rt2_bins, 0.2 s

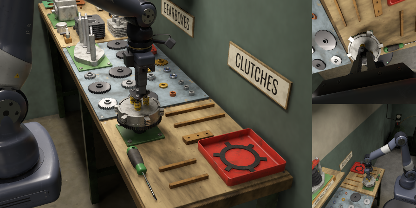R 447 98 155, -1 0 -100, -3 -100 0, 17. Base. Camera 83 -880 715, 33 79 -51, 92 -39 0

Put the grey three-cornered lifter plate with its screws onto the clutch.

0 128 128 126 128 128 127 229 128 128 128
